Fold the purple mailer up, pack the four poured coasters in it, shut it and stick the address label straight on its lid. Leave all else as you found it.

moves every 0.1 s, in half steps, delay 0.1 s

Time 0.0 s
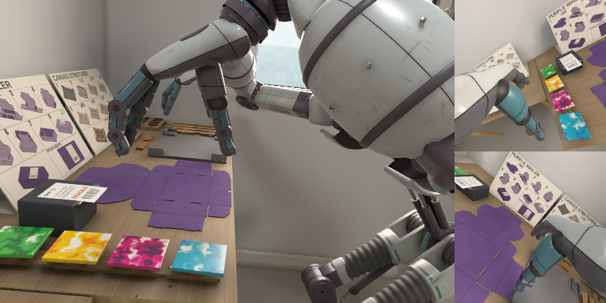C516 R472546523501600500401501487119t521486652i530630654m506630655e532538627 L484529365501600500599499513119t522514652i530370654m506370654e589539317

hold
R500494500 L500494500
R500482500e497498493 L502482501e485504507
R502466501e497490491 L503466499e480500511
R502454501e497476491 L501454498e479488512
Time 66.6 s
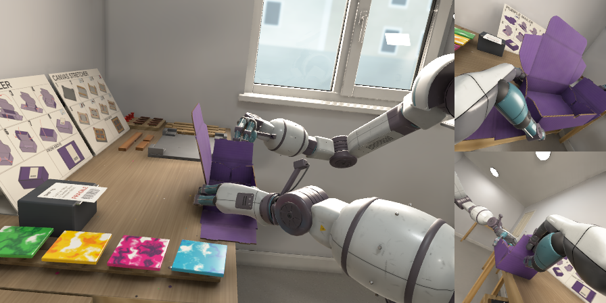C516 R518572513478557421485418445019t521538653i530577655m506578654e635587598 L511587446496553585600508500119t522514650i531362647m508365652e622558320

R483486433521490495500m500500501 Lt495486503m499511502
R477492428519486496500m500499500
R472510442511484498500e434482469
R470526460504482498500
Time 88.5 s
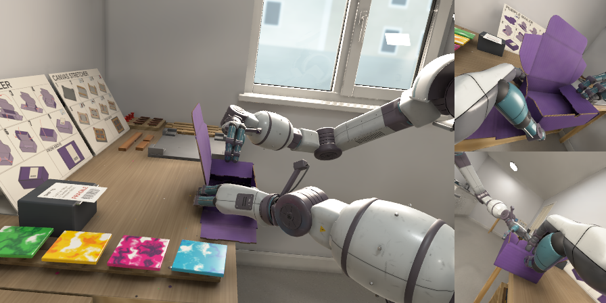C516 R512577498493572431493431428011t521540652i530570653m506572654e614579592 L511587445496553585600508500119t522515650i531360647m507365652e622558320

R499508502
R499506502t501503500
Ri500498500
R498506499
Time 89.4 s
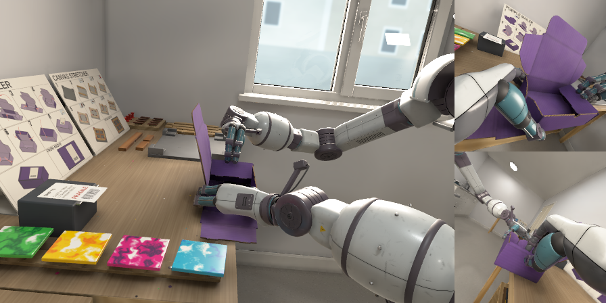C516 R512577498493572431494431428010t522541652i530571654m506572654e615579591 L511587445496553585600508500119t522515650i531360647m507365652e622558320

R499520502493500500500
R499524502494500498500t500502500i500495499m500496499
Ri500493498
Rt500503500m500494498
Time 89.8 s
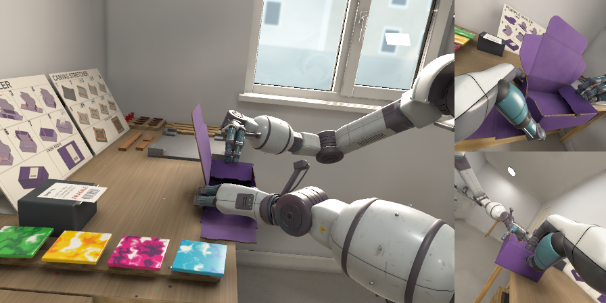C516 R512578499493568427494427432010t522543652i530573655m506574655e616582590 L511587445496553585600508500119t522515650i531360647m507364652e622558320

Rt501503499i499491497m500493497
Ri499490497
R497518498t501503499
R497522498500500500500
R498526499498500499500i500492497m501493497
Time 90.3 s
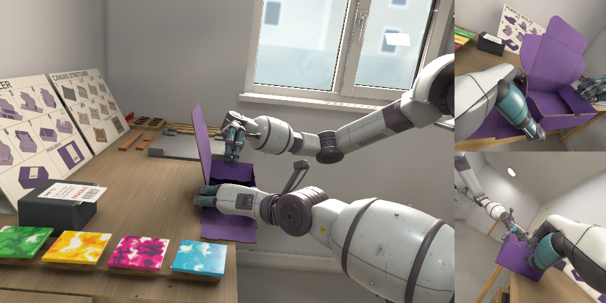C516 R512579499493568427494426432010t521543652i530573655m505574655e616582590 L511587445496553585600508500119t522514650i531360647m506364652e622558320

R497532501498500499500t501505498m501494498
R497534501498500499500
R497532498
R497530498
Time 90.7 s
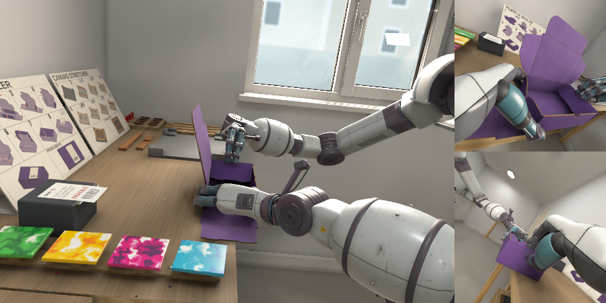C516 R512580499492566425495425435010t522547650i530576655m506577656e617583589 L511587445496553585600508500119t522514650i531360647m506364652e622558320

R497528498502500497500
hold
Lt496488503i499504502m499509502
Lt496491502i499503501m499508501
Lt496493501i499502501m499507501
Lt496495501m499507501
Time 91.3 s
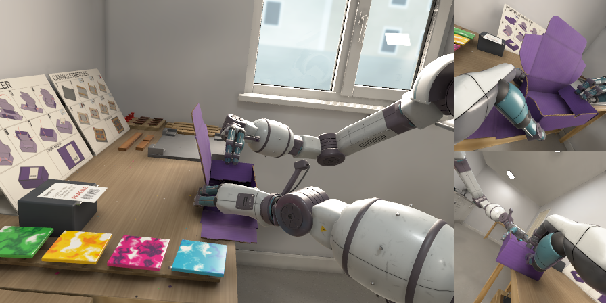C516 R512580499493565425495424435010t522547650i530577655m506578656e617584588 L511587445496553585600508500119t522515650i530360647m506364652e622558320

Lt496496501i500502501m500506501
hold
Lt497496501i500502501
Lm499506501
Lt498497501
R497528498t501503500i500487497m500490497 Lm499505501
R497532498505500496500t501506499i500485496m500489497e504496505
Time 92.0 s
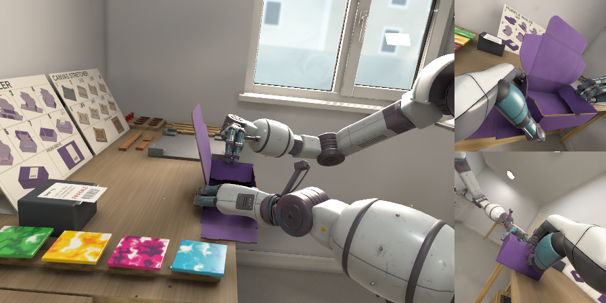C516 R512580499493565425495424435010t522547650i530577655m506578656e617584588 L511588445496553585600508500119t521516650i531359647m506364652e622558320

R497536498508500498500t501507498m500489496
R498538499511500498500i499484495
R498540499509502497500t501504499
R497538501
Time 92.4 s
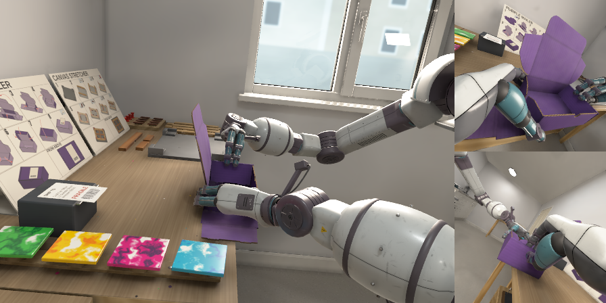C516 R512581499493568427495427432008t522552649i531579656m505581657e616582590 L511588445496553585600508500119t521516650i531359647m506364652e622558320

hold
hold
hold
R497532498504500498500m501485495
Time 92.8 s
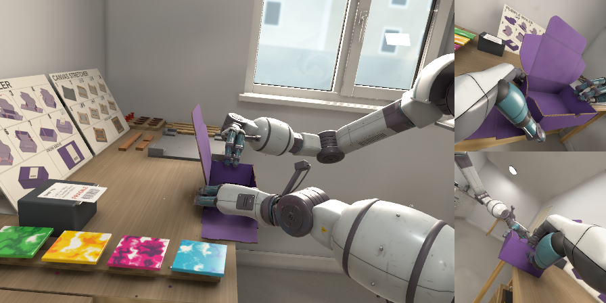C516 R512581499492569428494428431008t521553648i530580656m505582657e616582590 L511588445496553585600508500119t521516650i531359647m506364652e622558320

R496526492509500497500t501500500i499491498m500493498
R496520485515498496500t500499500i500500501m500500501
R496516481522498496500i500501500m500501500
R497508476527498497500
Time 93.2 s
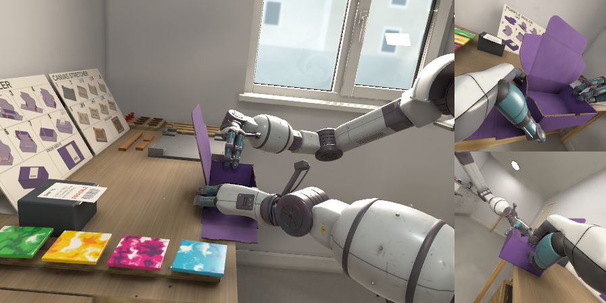C516 R512582499494574433494433426010t521553648i530582657m505583658e615580591 L511588445496553585600508500119t521517650i530359647m506364652e622558320

R498504479529498496500
R498506482531496497500 Lt500496501i500501501
R500512483533496498500
R500516483536496498500e466456503
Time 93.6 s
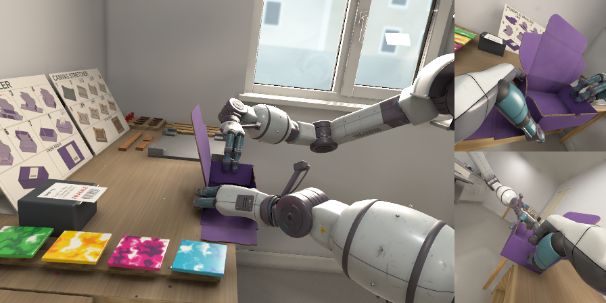C516 R511582497497587451495451413012t521551648i530583657m505584657e609572593 L511588445496553585600508500119t520517650i530358646m506364652e623558320

R500518483536496498500
R499516484533496498500t501504500i500498500
R500518486533496498500i500497499
R500516486534498499500t501506498m500499499
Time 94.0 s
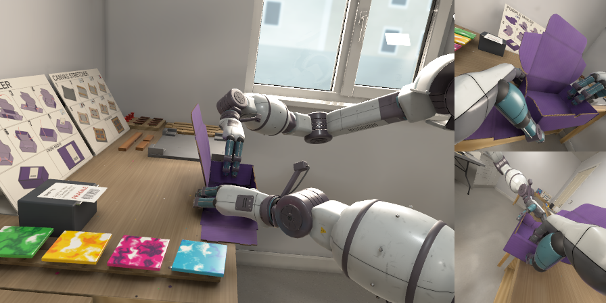C516 R511585496499596474497474404015t521548650i530583657m505584657e602563593 L511588445496553585600508500119t520517649i530357646m506364652e623558320

R500516486534500499500t502508498m500499500 Lt501496502i500503501m500504501
R500516486533500498500
R501514488521500498500t502509497
Rt502511496i500499500
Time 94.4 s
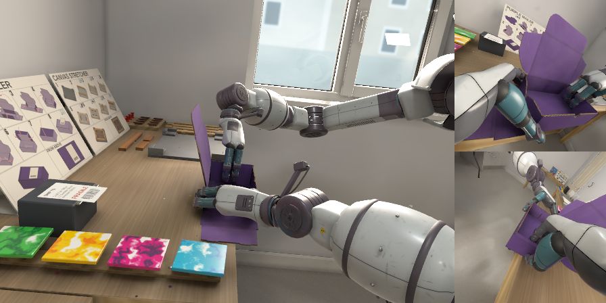C516 R511587495500600497498497400015t521547650i530581656m505583657e595556590 L511588445496553585600508500119t520518650i530358646m506364652e623558320

Rt502512496m500501500
Rt502513496
Rt502501500i499493498m501493497
R499506494497500501500t501491503i499494498m501489497
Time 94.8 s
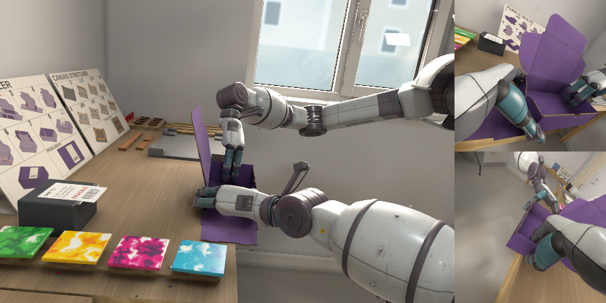C516 R511587495500600498497498400014t521548650i530581656m505583657e594555589 L511588445496553585600508500119t520518650i530358646m505364652e623558320

R499504497t501490503 Lt502494502
R501502503494500501500t500496501i500497499m500499499
R499498504492500502500t501511497i500491498m500498498
R499498504490500500500t502523493i500485495m500494497
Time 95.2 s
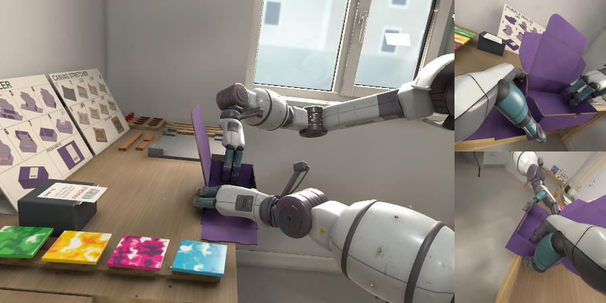C516 R511587495499600494497494400013t522541652i530574654m506575654e595557590 L511588445496553585600508500119t522518650i530358646m506364652e623559320

R499498504491500499500t503527490i500482493m500491496
R500498500493500500500i500487494
Rt502523491i499485494m500494498
hold
